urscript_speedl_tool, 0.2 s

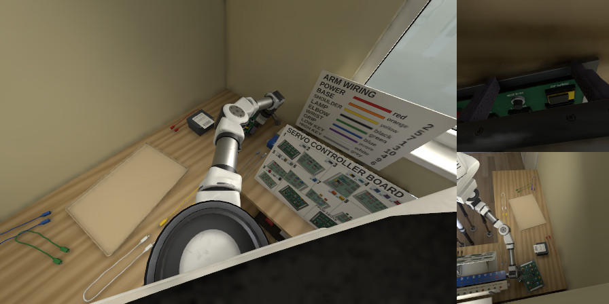R 167 663 657, -26 95 16, -52 0 -85, 100. Base. Head -15 55. Camera 689, 0 82 57, 100 0 0

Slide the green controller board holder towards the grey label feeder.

speedl(in_tool([-0.041, 0.001, 0.014, 0.00, 0.00, 0.00]), a=5)
rq_move(22)
set_base([0.000, 0.000, 0.00])
set_head([0.00, 0.00])
